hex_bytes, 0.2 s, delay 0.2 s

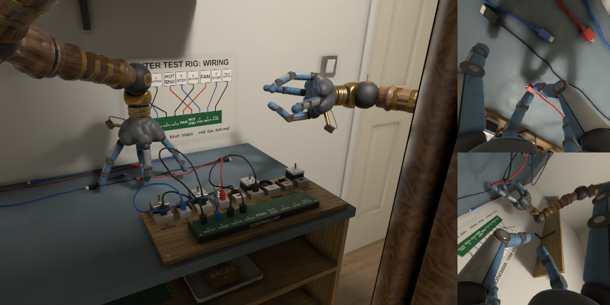R 133 197 930, -99 0 -15, 0 -100 0, 24, tips 0 -22 179, 144 0 160, 0 22 179, -146 0 158. L -245 422 879, 0 100 0, -40 0 91, 7, tips 0 13 178, 121 0 175, 0 -13 178, -121 0 175. Base. Camera 451, 0 37 93, 100 -1 0

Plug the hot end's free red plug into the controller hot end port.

800800800800800800E058008008008008008008008008008008008008346906467EC80044EFFF80080080080080080080080080082F800815800800800
